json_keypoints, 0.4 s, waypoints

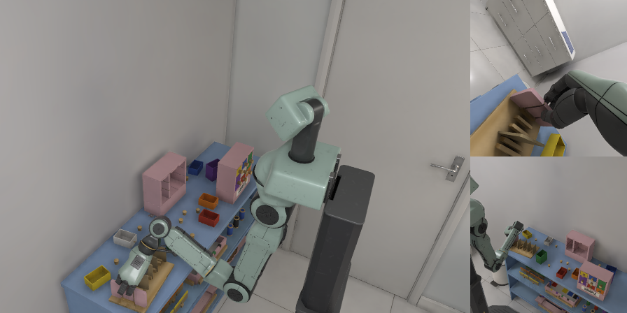R 525 123 91, 38 2 -93, -5 100 0, 6, tips 20 42 148, 31 68 150, 8 68 150, -14 50 70. Base. Camera -113 918 1375, 27 -77 -57, -92 -38 8
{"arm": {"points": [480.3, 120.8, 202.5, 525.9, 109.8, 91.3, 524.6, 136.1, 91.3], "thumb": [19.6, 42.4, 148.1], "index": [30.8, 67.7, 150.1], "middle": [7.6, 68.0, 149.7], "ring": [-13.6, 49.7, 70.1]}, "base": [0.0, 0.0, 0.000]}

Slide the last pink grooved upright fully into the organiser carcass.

{"arm": {"points": [484.0, 115.3, 238.4, 529.9, 107.3, 127.3, 528.9, 127.3, 127.3], "thumb": [20.7, 55.8, 143.7], "index": [29.6, 60.9, 147.8], "middle": [7.2, 61.9, 147.2], "ring": [-13.6, 51.0, 67.4]}}
